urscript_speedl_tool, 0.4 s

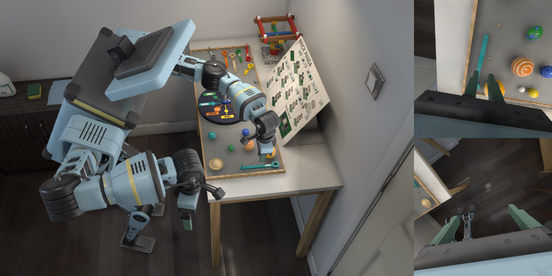R -67 978 539, 0 100 0, -18 0 -98, 110. L 189 1230 908, -1 100 0, -10 0 100, 21. Base. Camera 1299, -2 77 63, 100 3 0

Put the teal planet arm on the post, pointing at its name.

speedl(in_tool([0.000, 0.000, 0.000, 0.00, 0.00, 0.00]), a=5) # right
rq_move(0) # right
speedl(in_tool([-0.002, -0.024, 0.018, 0.00, 0.00, 0.00]), a=5) # left
rq_move(207) # left
set_base([0.000, 0.000, 0.000])
